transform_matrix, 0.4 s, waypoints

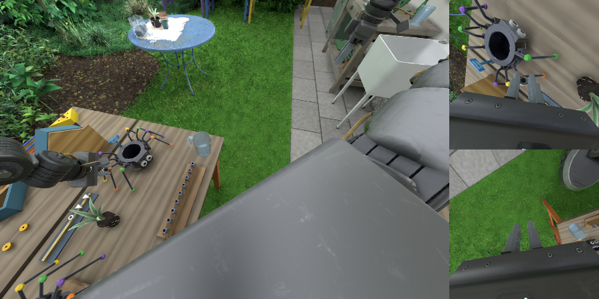R 395 -704 427, 12 7 -99, -53 84 0, 16. L 562 235 179, 39 -15 -91, -81 41 -42, 17. Base. Camera 110 -36 716, 46 -28 -84, -51 -86 0
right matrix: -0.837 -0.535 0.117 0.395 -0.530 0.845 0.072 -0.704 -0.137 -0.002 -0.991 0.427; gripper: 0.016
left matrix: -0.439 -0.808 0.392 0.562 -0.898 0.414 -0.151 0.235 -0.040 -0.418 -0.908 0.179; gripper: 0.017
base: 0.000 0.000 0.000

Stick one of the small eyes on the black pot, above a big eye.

right matrix: -0.837 -0.535 0.117 0.395 -0.530 0.845 0.073 -0.704 -0.138 -0.001 -0.990 0.426
left matrix: -0.497 -0.612 0.615 0.579 -0.746 0.664 0.058 0.114 -0.444 -0.430 -0.786 0.131; gripper: 0.009
